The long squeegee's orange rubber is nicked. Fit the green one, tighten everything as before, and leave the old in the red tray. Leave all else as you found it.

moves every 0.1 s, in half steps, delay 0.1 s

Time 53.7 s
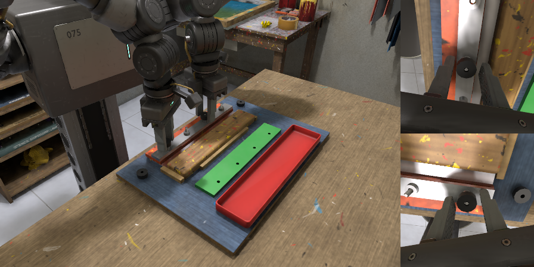C537 R476615394500600500459500409034e430508370 L500616423500600500559500419034e541521463

R500500500500620500500e500514486 L498500501500620500500e497498499
R500500500500622500500 L500500500500622500500
R500500500500622500500 L500500500500622500500
R498500501500620500500e500514486 L500500500500620500500e497496499
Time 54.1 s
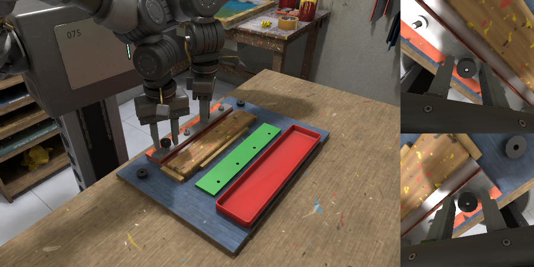C537 R476615394500600500403500474034e430511366 L500615423499600500475500403034e540520463

R500500500500620500500 L500500500500622500500
R500500500500620500500 L500498500499622498500
R500500500500624500500e503516486 L500500500498622501500e500498500
R500500500500622500500 L500500500500622500500
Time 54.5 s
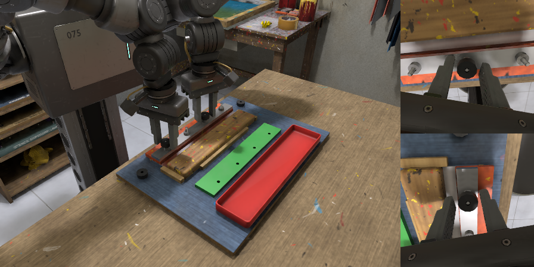C537 R476615394500600500418500557034e431515363 L500615423500600500410500457034e540520462

R501500502500614500466e501512490 L501500502500614500465
R498500501500578500500 L498500501500578500500
R498500501500538500500 L500500500500538500500
R500500500500514500500
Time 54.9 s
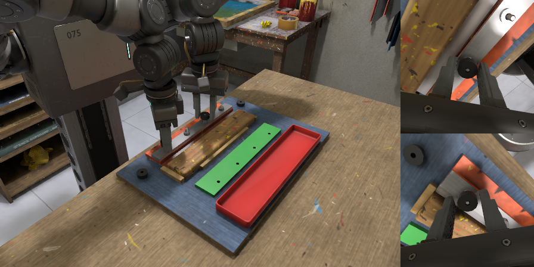C537 R476615394500600500480500598027e431517361 L500615423500600500405500531025e540520462

hold
L502500499500500500500
hold
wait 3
R500500500500450500500 L502498499500450500500
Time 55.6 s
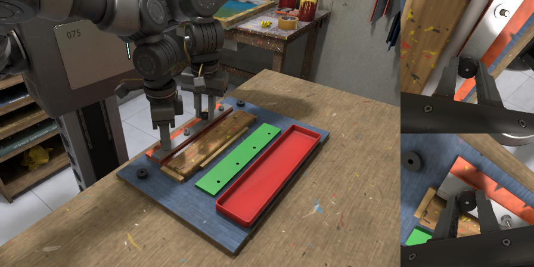C537 R476615394500600500486500599024e431518361 L500615423500600501407500537024e540520462

R500500500500402500500e496484509 L502498499500402500500e501498502
R499500498501380502500 L502498499500380500500
R499500498500378500500 L502498499500376500500
R499500498500378500500e498482515 L502500499500376500500e499498503
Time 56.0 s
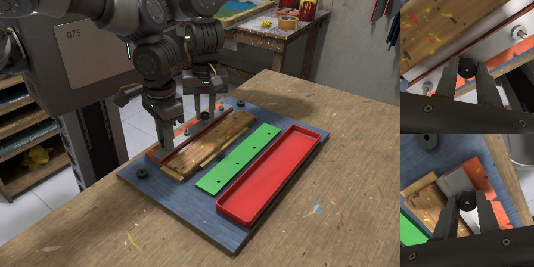C537 R476615394500600500436500577024e431516362 L500615423500600500401500483024e540520462

R500500500500378500500 L502498499500376500500
R500500500500378500500 L500498500499376498500
R500500500500378500500e499482520 L502498499499376498500
R500500500500378500500 L502498499500378500500
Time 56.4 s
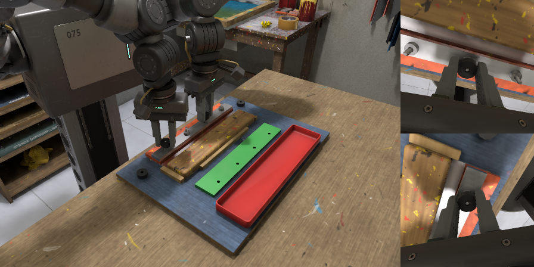C537 R476615394500600500400500499023e430513365 L500615423499600500451500413024e541520463

R500500500500378500500 L502498499500378500500e497498499
R500500500500378500500 L502498499500378500500
R500500500500376500500e499482520 L502498499500376500500
R500500500500378500500 L502498499500378500500
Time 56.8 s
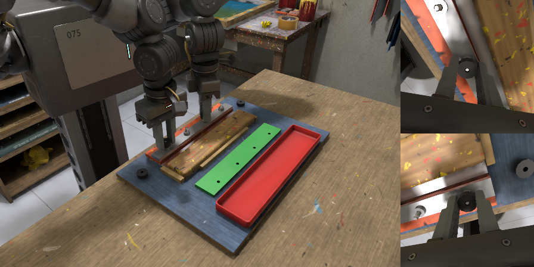C537 R476615394500600500437500423023e430509369 L500615423500600500536500407024e541521463

R500500500499380498500 L502498499500380500500e496498498
R500500500500380500500 L502498499500378500500
R499500498500384500511e499484520 L502500499500384500510
R499500498500422500500 L502500499500422500500
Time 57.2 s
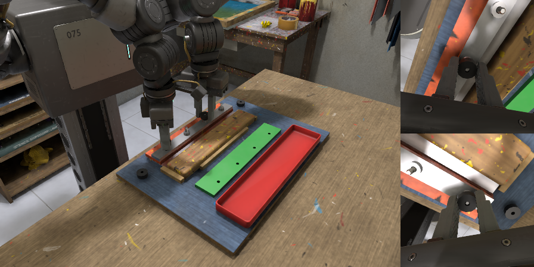C537 R476615394500600500519500402023e430506373 L500615423500600500595500468024e541521463

R500500500500470500500
R502500499500536500500 L502500499500536500500
R502500499500590500500 L502500499500590500500e498494501
R502500499500616500500 L502500499500616500500
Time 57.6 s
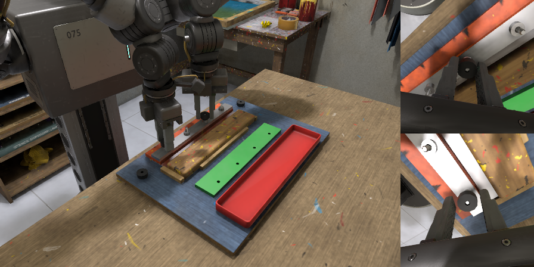C537 R476615394500600500542500409034e430505374 L500615423500600500600500491024e541521463

R500500500500622500500e499512484 L502500499500624500500
R500500500500622500500 L499500498500624500500
R500498500500620500500 L497498499500622500500e496494500
R500500500500622500500 L498498501500622500500
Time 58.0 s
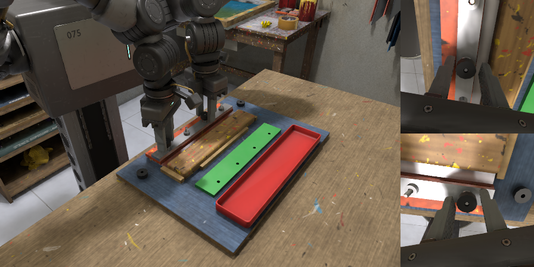C537 R476615394500600500459500409034e430508370 L500615423500600500559500419034e541521463

R500500500500622500500e503514486 L500498500500622500500
R498500501500622500500 L500500500500622500500
R500500500500620500500 L500500500500620500500e496496498
R498500501500622500500 L500500500500622500500
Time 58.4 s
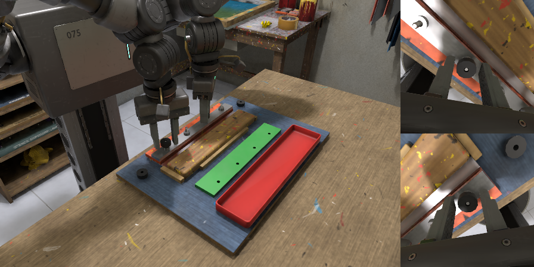C537 R476615394500600500404500473034e430511366 L500615423499600500476500403034e541520463

R500500500500622500500e502514489 L500500500499624498500
R500500500500622500500 L500500500500622500500
R501500502500622500500 L501500502500620500500e498496501
R500500500501620502500 L500500500500620500500
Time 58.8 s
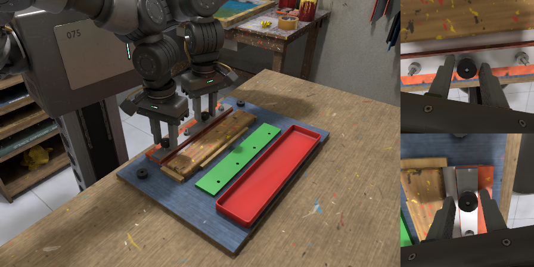C537 R476615394500600500418500558034e430515363 L500615423500600500409500458034e540520462

R500500500501612502466e502512489 L500500500500614500466
R498500501500578500500 L500500500500578500500
R500500500500530500500 L500500500500530500500
R500500500500464500500 L501500502500464500500
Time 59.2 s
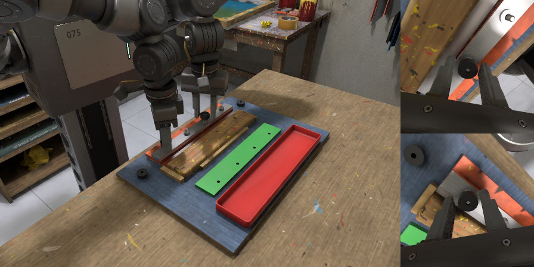C537 R476615394500600500480500598034e431517361 L500615423500600500405500532026e540520462

R500500500500410500500 L501500502500408500500e500498504
R500498500500384500500 L501500502500382500500
R499498498500378500500e497480518 L501500502500376500500
R499498498500378500500 L501500502500376500500
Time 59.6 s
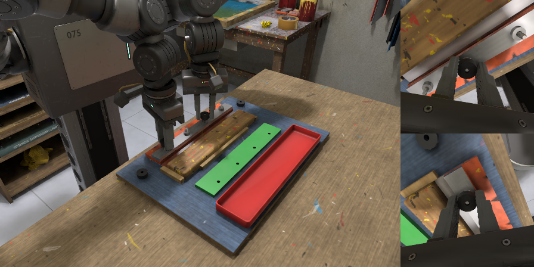C537 R476615394500600501436499577023e431516362 L500615423500600500401500483024e540520462

R499498498499376498500 L500500500500376500500e501498502
R499498498499378498500 L500500500500378500500
R501498497499380498500e499480520 L498500501500378500500
R501498497500380500500 L498500501500380500500
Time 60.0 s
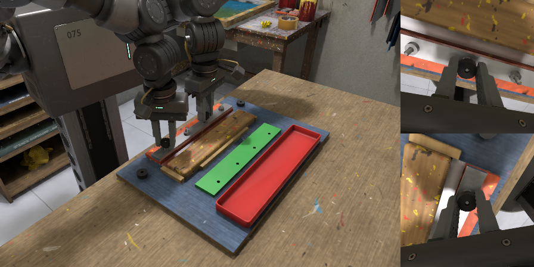C537 R476615394500600500400500499023e430513365 L500615423500600500451500413024e540520463

R502498499499378498500 L499500498500380500500e500500500
R502498499499378498500 L499500498500378500500
R502500499500378500500e499482520 L499500498500378500500
R502498499500378500500 L499500498500378500500
